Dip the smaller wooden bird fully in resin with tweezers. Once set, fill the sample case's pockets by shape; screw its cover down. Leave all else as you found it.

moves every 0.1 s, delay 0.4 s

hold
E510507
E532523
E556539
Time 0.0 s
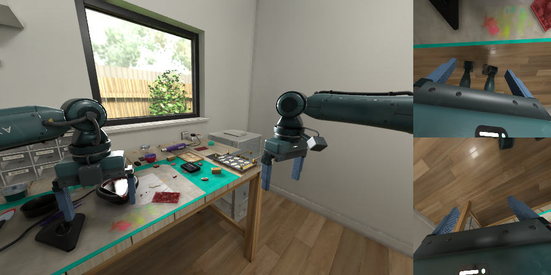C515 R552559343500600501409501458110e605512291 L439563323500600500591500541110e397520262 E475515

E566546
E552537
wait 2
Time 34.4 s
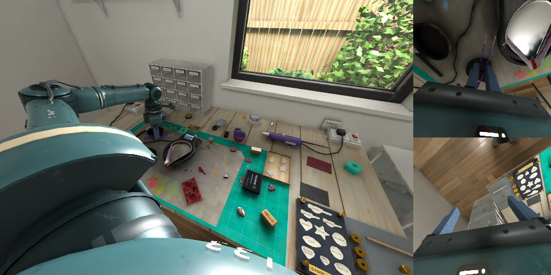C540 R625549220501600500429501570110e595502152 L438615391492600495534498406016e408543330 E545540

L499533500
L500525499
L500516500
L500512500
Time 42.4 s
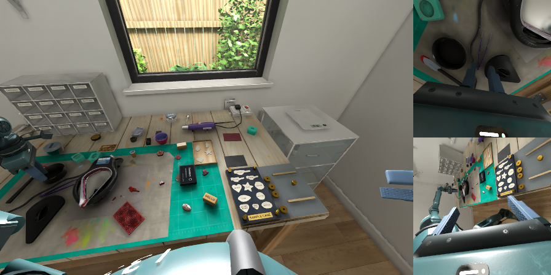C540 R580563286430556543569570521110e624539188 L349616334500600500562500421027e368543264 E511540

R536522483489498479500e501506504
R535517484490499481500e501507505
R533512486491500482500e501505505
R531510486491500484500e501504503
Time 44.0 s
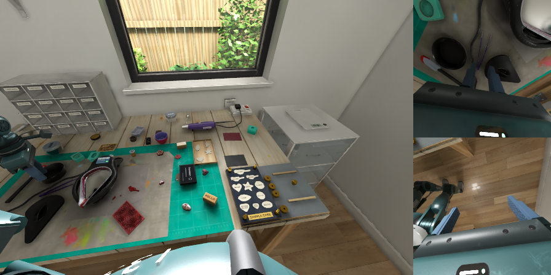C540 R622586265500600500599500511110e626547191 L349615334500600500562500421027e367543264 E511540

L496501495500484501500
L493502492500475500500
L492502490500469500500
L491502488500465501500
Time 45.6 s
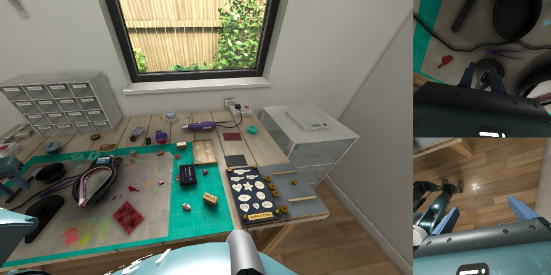C540 R622586265500600500599500511110e626547191 L337618320499600500582500557033e366540255 E511540

L491502488500463501500e499500493
L491503488499464501500e499502494
L490503488500464501500
L490503488500463501500
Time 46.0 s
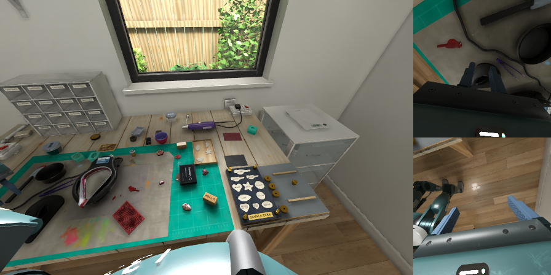C540 R622586265500600500599500511110e626547191 L333619314500600500540500592033e366538253 E511540

L491503488500464500500
L491502488500464500500
L490502488499464501500
L490503488499463501500
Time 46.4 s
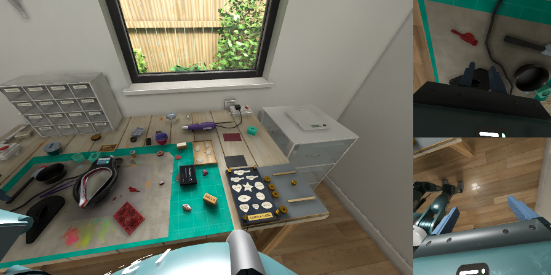C540 R622587265500600500599500511110e626547191 L329622309499600500486500599033e366539250 E511540

L491503488500464501500
L491502488500464501500
L491503488500464501500
L492504490500468500500
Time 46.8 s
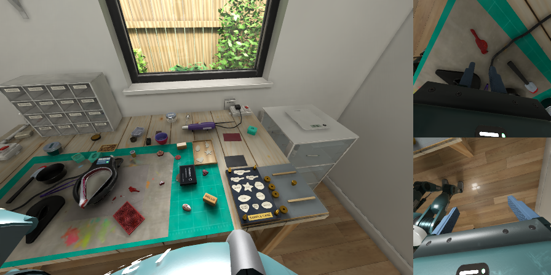C540 R622587265500600500599500511110e626547191 L324623304500600500437500577033e366538249 E511540

L493506491500473500500
L495510494500482500500
L497513496500490501500
L499509499500496501500
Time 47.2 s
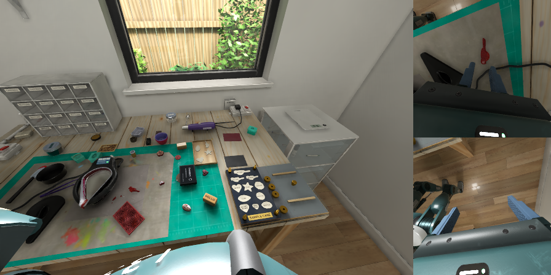C540 R622587265500600500599500511110e626547191 L320624299500600500406499534033e366537248 E511540

L500503500500499500500
hold
hold
hold
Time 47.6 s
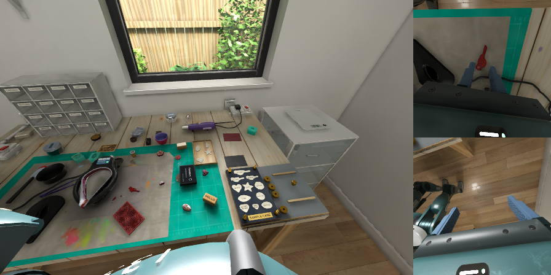C540 R622587265500600500599500511110e626547191 L318628296499600500401499510033e366538250 E511540

L499508501
L499516500
R500500500 L499517500
L499514500500499500500
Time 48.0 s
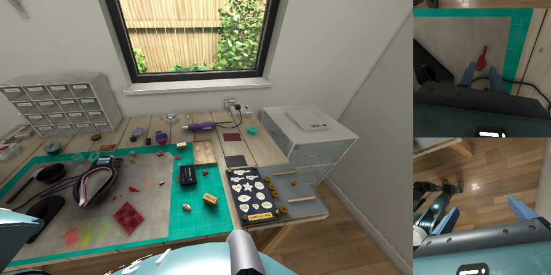C540 R622587265500600500599500511110e626547191 L318629296500600500400500510033e366538250 E511540

L500511500
L500510500500500500487
L499506500
L500502500
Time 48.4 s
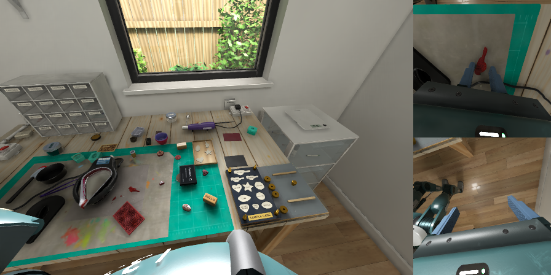C540 R622587265500600500599500511110e626547191 L318635296500600500400500510033e366540253 E511540

hold
L501500500
L501491500499500500495
L501479500
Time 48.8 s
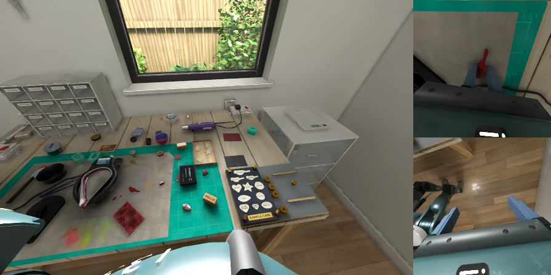C540 R622587265500600500599500511110e626547191 L317638296500600501400500509023e366542256 E511540

L502464500500501500500e498490476
L506456501500504499500
L521461505500513499500
L539470509500523499500
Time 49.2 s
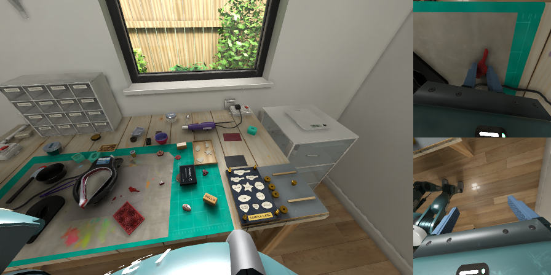C540 R623587265500600500599500511110e626547191 L318635296500600500400500509023e366541255 E511540

L551484513500530499500
L557495514500533499500
L561501515500535499500
L561501515500536499500
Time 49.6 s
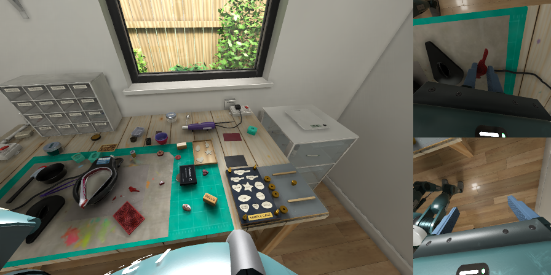C540 R623587265500600500599500511110e626547191 L325618298500600500403500523023e366535244 E511540

L560500515500536499500
L561500515500536499500e498506507
Re500503501 L560500516500535499500
L559501516500535499500
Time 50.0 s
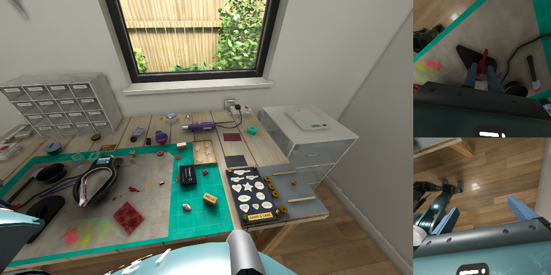C540 R622587265500600500599500511110e626547191 L350615304499600500426499567023e367531238 E511540

L560501515500535499500
L560500515500535499500
L559500515499535499500
L560500516499535499500
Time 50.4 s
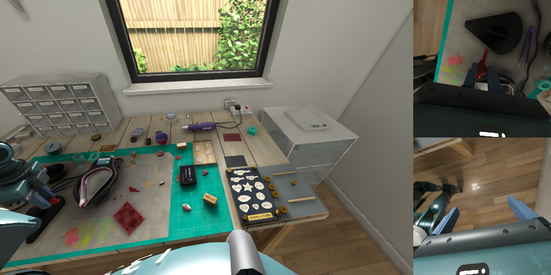C540 R622587265500600500599500511110e626547191 L376615311499600500472500596023e366533241 E511540

L560500516500535499500
L560500516500536499500
L560500515500536499500
L560499516500535499500
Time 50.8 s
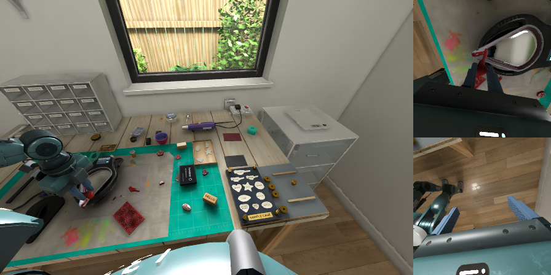C540 R622587265500600500599500511110e626548191 L403615317499600500525501597023e366538254 E511540

L560500516500535500500e528520552
L559500516500535500500e535516552
L560500516500535499500
L560500516500535499500
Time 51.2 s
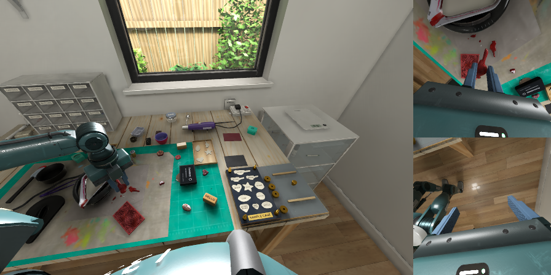C540 R622587265500600500599500511110e626548191 L430616324500600500572500570023e371547275 E511540

L560500515500536499500
L560500515500536499500
L560500515500535500500e553504533
L560500516500535500500e556500529
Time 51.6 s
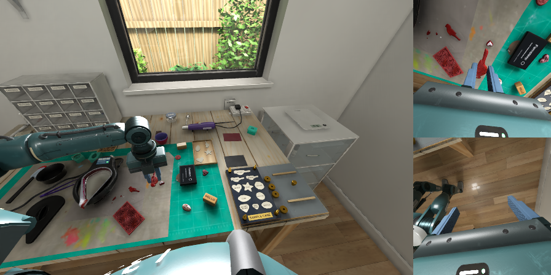C540 R622587265500600500599500511110e626548191 L456616330500600500597500524023e386555297 E511540

L561500516500536499500e556499523
L561500515500536499500e559498518
L560500515500535499500
L560499515500535499500
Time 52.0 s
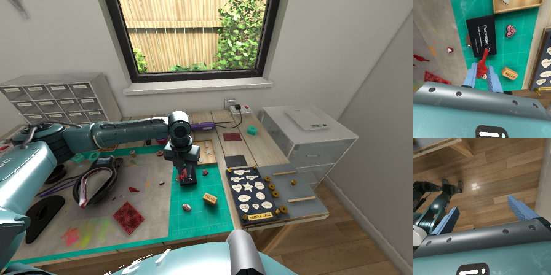C540 R622587265500600500599500511110e626548191 L482616337499600500596501471023e408559313 E511540

L559499515500535499500
L556500515500533499500
L548504513500528499500
L536509510500521500500
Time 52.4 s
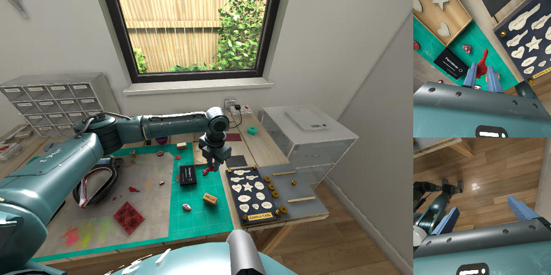C540 R622588265500600500599500511110e626548191 L509616343500600499567500425023e434559321 E511540

L522517506501513500500
L511524503501507499500
L503525502
L500521501
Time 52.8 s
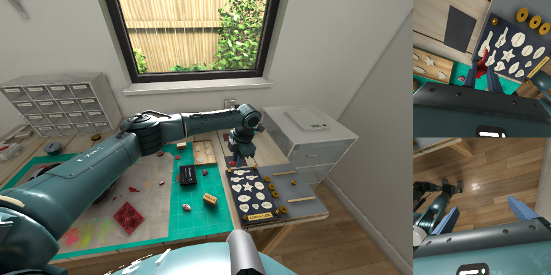C540 R622588265500600500599500511110e626548191 L531617348500600499527499404023e461557320 E511540

L500516500
L500511500
L500506500
hold
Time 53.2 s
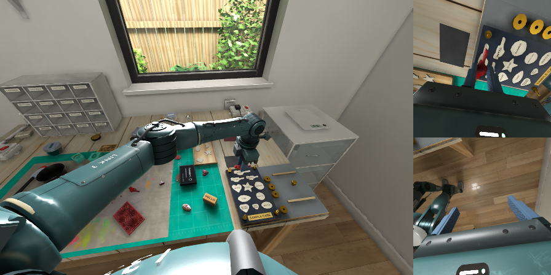C540 R622588265500600500599500511110e626548191 L536626350500600500517500402023e470561316 E511540

hold
hold
hold
hold
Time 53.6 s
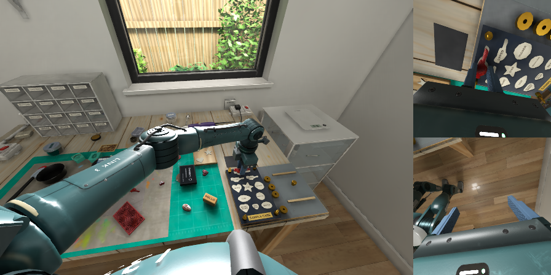C540 R622588265500600500599500511110e626548191 L536631350500600500518500402023e471564315 E511540

hold
hold
hold
hold
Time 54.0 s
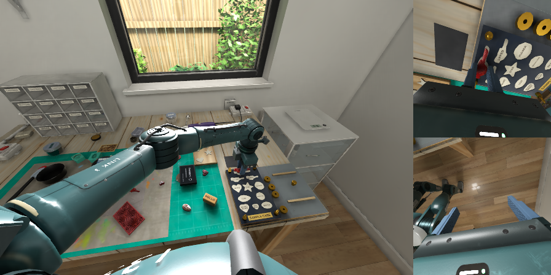C540 R622588265500600500599500511110e626548191 L536631350500600500518500402023e471564315 E511540

hold
hold
hold
hold
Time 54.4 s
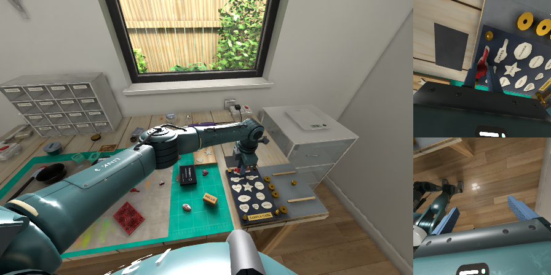C540 R622588265500600500599500511110e626548191 L536630350500600500518500402023e471564315 E511540

hold
hold
hold
hold
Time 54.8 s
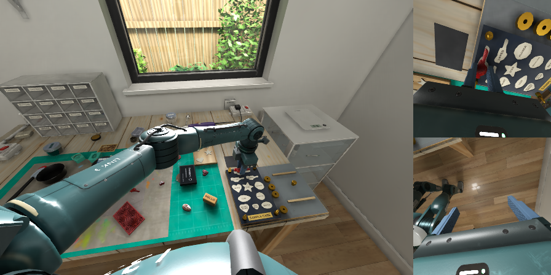C540 R622588265500600500599500511110e626548191 L536630350500600500518500402023e471564315 E511540

hold
hold
hold
hold
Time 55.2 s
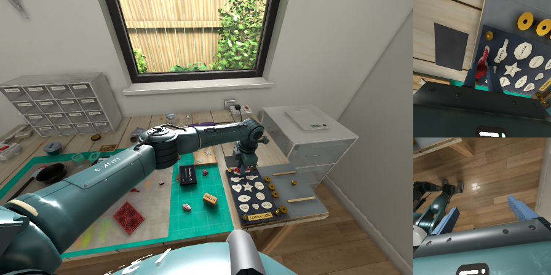C540 R622588265500600500599500511110e626548191 L536630350500600500518500402023e471564315 E511540

hold
hold
hold
hold
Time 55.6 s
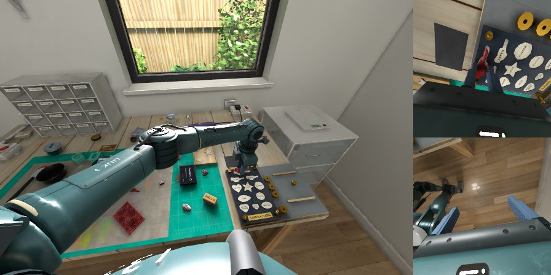C540 R622588265500600500599500511110e626548191 L536630350500600500518500402023e471564315 E511540

hold
hold
hold
hold
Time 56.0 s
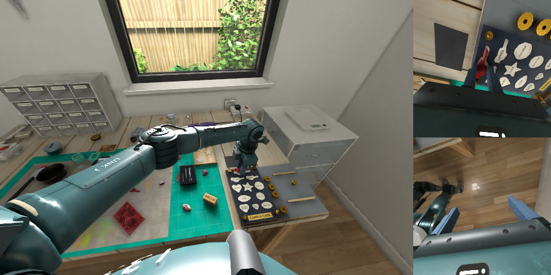C540 R622588265500600500599500511110e626548191 L536630350500600500518500402023e471564315 E511540

hold
hold
hold
hold
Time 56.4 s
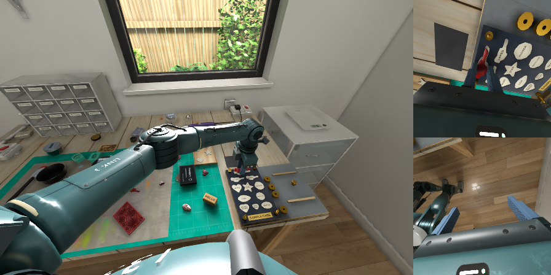C540 R622588265500600500599500511110e626548191 L536630350500600500518500402023e471564315 E511540

hold
hold
hold
hold
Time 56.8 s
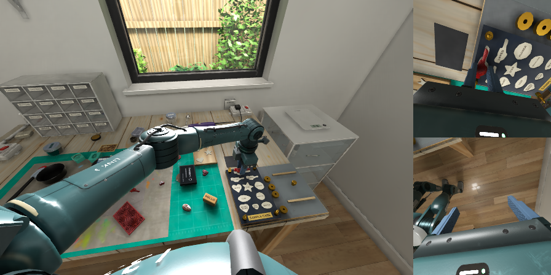C540 R622588265500600500599500511110e626548191 L536630350500600500518500402023e471564315 E511540

hold
hold
hold
hold
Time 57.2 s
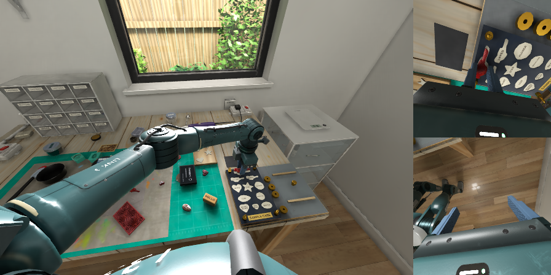C540 R622588265500600500599500511110e626548191 L536630350500600500518500402023e471564315 E511540

hold
hold
hold
hold
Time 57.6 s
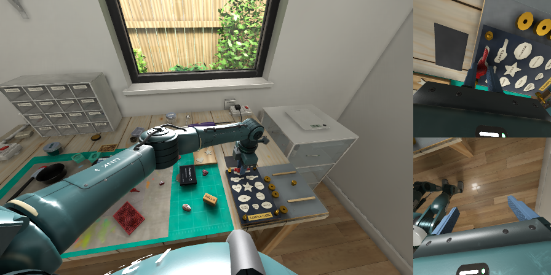C540 R622588265500600500599500511110e626548191 L536630350500600500518500402023e471564315 E511540

hold
hold
hold
hold
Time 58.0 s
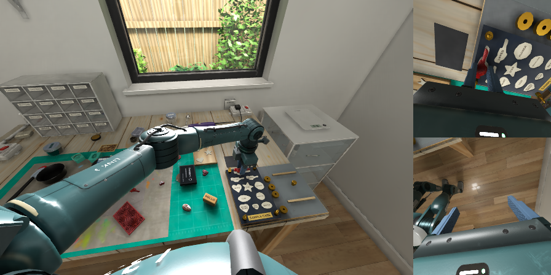C540 R622588265500600500599500511110e626548191 L536630350500600500518500402023e471564315 E511540

hold
hold
hold
hold
